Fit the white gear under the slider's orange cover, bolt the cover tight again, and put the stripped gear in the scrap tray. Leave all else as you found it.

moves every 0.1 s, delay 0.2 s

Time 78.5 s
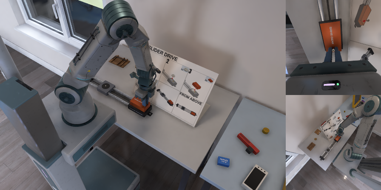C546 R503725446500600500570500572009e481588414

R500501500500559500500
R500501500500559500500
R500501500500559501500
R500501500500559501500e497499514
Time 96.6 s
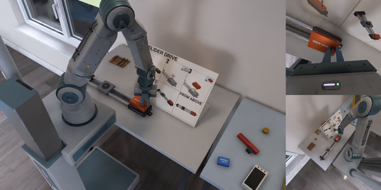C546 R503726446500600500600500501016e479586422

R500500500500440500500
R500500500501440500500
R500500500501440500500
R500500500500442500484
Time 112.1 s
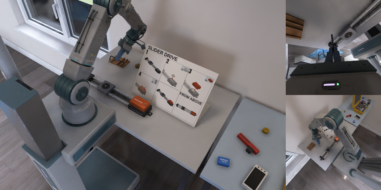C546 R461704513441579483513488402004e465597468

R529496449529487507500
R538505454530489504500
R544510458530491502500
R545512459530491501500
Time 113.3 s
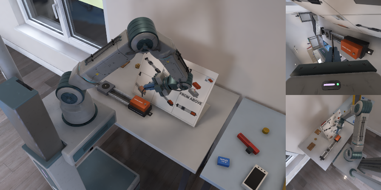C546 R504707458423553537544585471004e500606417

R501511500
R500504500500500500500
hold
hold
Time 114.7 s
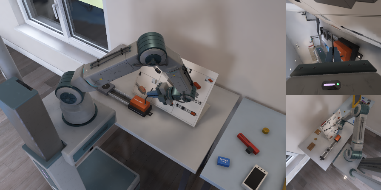C546 R507716455422547540542588479004e507616413

R500503500
R500502500
hold
hold
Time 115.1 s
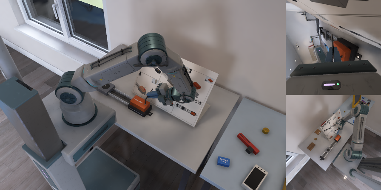C546 R506717455422547540542588479004e508617414

R500501500
R500501500501501500500
R501501499501504500500
R502500499500508500500
R504501498500512500500
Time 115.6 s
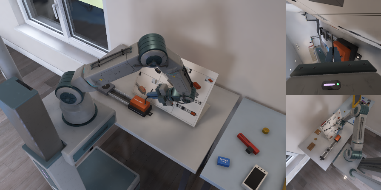C546 R507718455422547541542588479004e508617413

R505501497500516500500
R505500496500518500500
R505500496500518500500
R505500495499518500500
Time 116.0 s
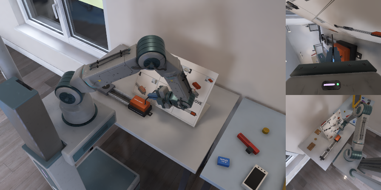C546 R508718454432547556537589471004e507616408

R505501495499518500500
R504500494500517500500
R504500494500517500500
R504500493499518500500
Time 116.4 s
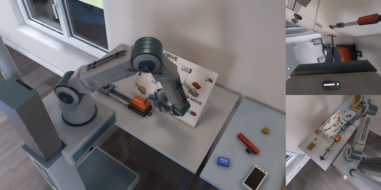C546 R510718453449547572528588463004e503612400

R504500493499518500500
R503500492500518501500
R503500492500518501500
R503500491499518501500
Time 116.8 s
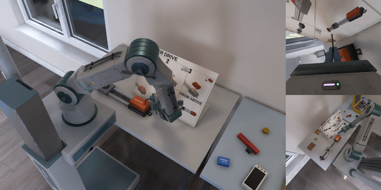C546 R512718451467547582519588457004e499609393

R502500491499518501500
R502500490499518501500
R501500490500518501500
R501500491500515502500
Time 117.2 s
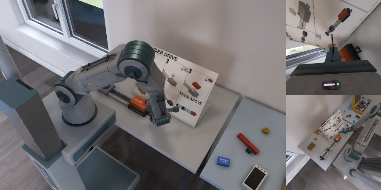C546 R513718449492546588507589454004e495607386

R500500492499511502500
R500500494499506502500
hold
hold
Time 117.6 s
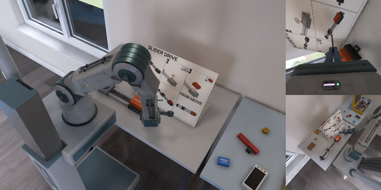C546 R513718447509546588498589454004e491606381

R499500497500496502500
R499500499500491501500
R499500501499488501500
R499500502499488501500
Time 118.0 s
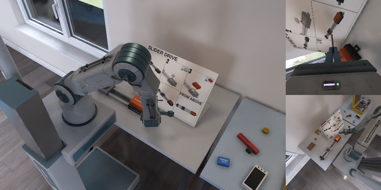C546 R513718447506546589499589454004e492606381

R499499501500492500500
R500498500
R500496500
R500494500
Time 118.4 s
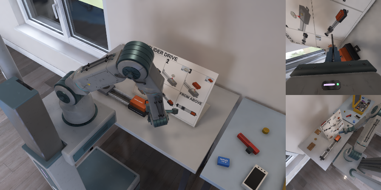C546 R513718448494546588505589454004e494607385

hold
R500498500
hold
hold
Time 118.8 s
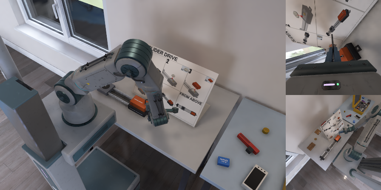C546 R513716448493547588505588454004e493605385

R500495500498499500500
R500491501496498501500
hold
R500498501
R500500499500500500500
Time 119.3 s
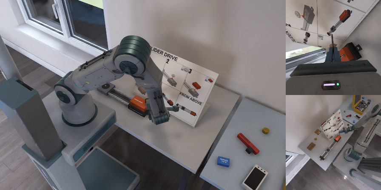C546 R513714448492549587505587451004e491602388

hold
hold
hold
hold
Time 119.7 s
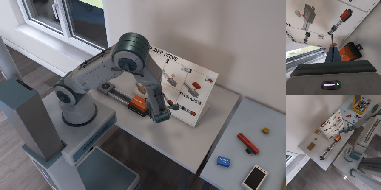C546 R513714448491550586505587450004e491602389

R500503500500501499500
R499507500499501498500
R499507500499500498500
R499504500500500498500
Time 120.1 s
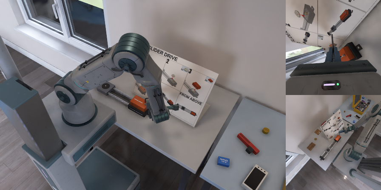C546 R513715448493550586506587450004e491602388

R500503500
R500503499
R500503500
R500503500
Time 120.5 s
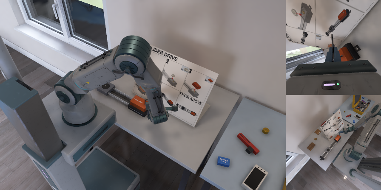C546 R512717448494550586507586450004e492603387

hold
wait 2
R499500500
R499497500
R500495500
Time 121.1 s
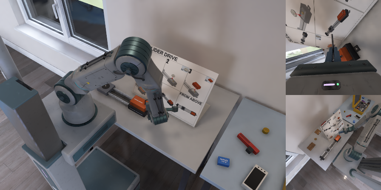C546 R513717448494550586507587451004e493604387

R500494500
hold
hold
hold
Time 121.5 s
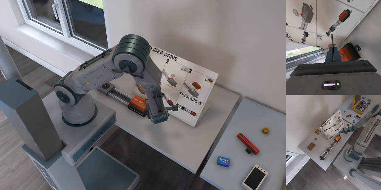C546 R512715448494551586508586450004e491602387

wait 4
R500501500501501500500
R501503500502501500500
R501504500
R500504500
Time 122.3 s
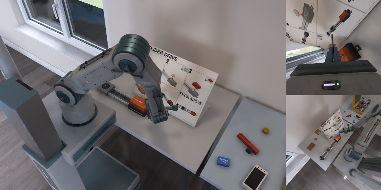C546 R512715448494550586507586450004e491602387

R499504501
R499503500
R500502500
hold
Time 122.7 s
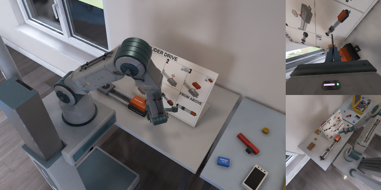C546 R513717448495549587507587452004e493605386

R500502500
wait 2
R500499500
R500497500
R500495500
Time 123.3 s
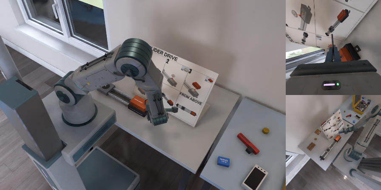C546 R513717448494548587506587452004e493605386

R500494500
R500496500
hold
hold
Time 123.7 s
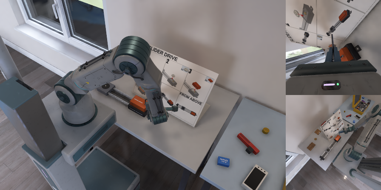C546 R513715448495549587507587451004e491603387

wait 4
R500502500501500500500
R500504500502501500500
R500504500502501500500
R499504500
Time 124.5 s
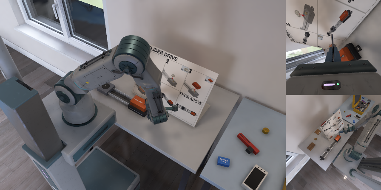C546 R513715448495549587507587452004e492603386

R500503500
R500503500
hold
hold
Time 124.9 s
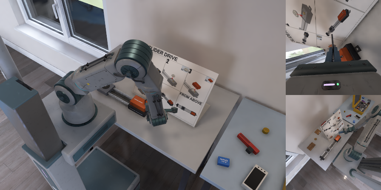C546 R513717448495547588507588453004e493606385

R500501499
hold
hold
hold
hold
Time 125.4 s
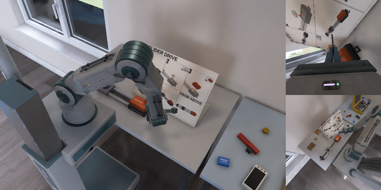C546 R513718448495547588506588454004e493606385

R500501499500500500500
R500501498500503500500
R500500497500508500500
R500500495499514500500
R500500493499517500500
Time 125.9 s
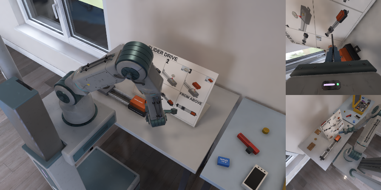C546 R513718448498546589505589454004e493606384

R500500492500519501500
R499500490500519501500
R498500491500516501500
R498500492500512502500
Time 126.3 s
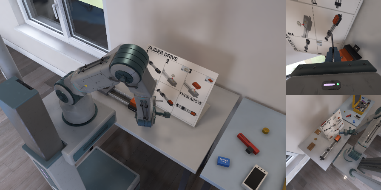C546 R513718446518547587496588453004e490605379

R498500493500507502500
hold
hold
R499500497500496502500
